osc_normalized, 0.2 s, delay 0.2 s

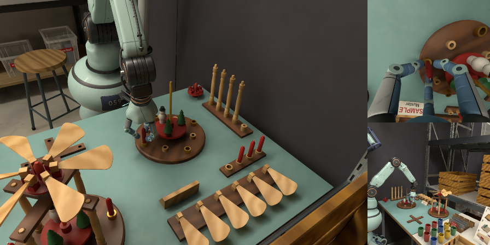R 413 -43 870, -13 5 -99, 21 98 2, 23, tips 0 -20 146, 17 10 147, -17 10 147. Base. Camera 1016 -296 1432, -65 44 -62, 54 84 4

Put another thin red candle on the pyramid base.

[0.000, 0.000, 0.050, 0.000, 0.000, 0.000, 0.66, 0.000, -0.011, 0.001, 0.013, 0.007, 0.000, -0.008, 0.006, 0.000, 0.000, 0.000, 0.000]
